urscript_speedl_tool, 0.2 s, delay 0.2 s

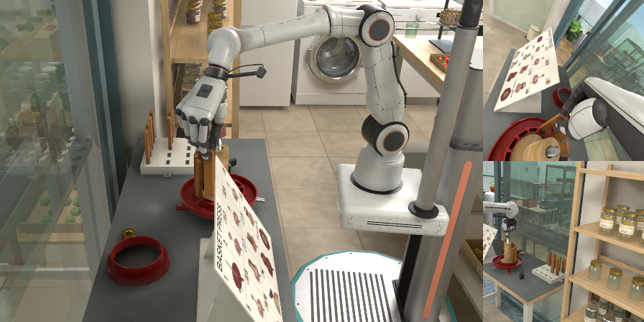R -73 645 1188, 0 100 -1, -46 0 -89, 0, tips 21 53 176, 23 81 178, 9 64 89, -14 60 80, -31 59 72. Base. Camera 870, 1 49 87, 100 -2 0

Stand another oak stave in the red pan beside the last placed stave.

speedl(in_tool([0.000, -0.001, 0.004, 0.00, 0.00, 0.00]), a=5)
rq_move(254)
set_thumb([0.000, 0.000, 0.000])
set_index([0.000, 0.000, 0.000])
set_middle([0.000, 0.000, 0.000])
set_ring([0.000, 0.000, 0.000])
set_little([0.000, 0.000, 0.000])
set_base([0.000, 0.000, 0.00])
